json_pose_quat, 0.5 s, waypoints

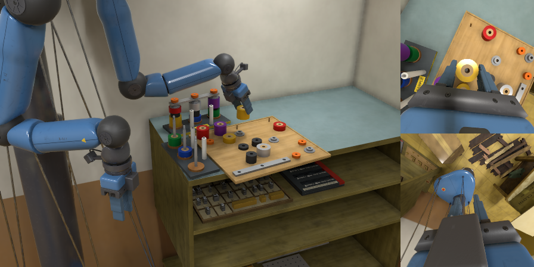R 239 -239 124, 0 0 -100, -15 -99 0, 30. L 461 462 119, 29 38 -88, 80 -60 0, 48. Base. Camera 623 -1094 808, -19 87 -46, 98 20 -1
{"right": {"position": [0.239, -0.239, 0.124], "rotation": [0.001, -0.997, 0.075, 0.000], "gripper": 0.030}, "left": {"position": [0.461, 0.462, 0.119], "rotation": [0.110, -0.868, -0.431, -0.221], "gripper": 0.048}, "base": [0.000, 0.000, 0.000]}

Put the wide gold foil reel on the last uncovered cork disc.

{"left": {"position": [0.397, 0.304, 0.188], "rotation": [0.099, -0.892, -0.377, -0.228], "gripper": 0.043}}
